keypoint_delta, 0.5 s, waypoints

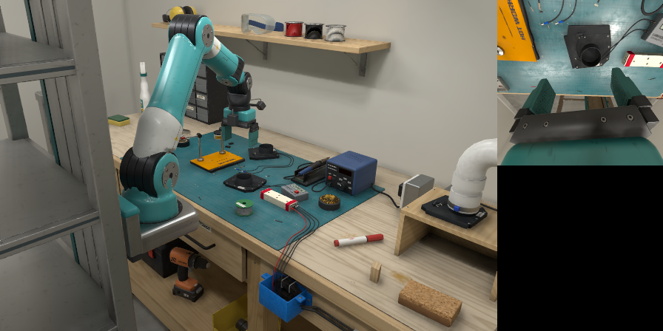R -30 476 1330, 0 100 0, 83 0 -56, 94. Camera 1537, 0 39 92, 100 0 0

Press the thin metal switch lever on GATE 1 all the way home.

done
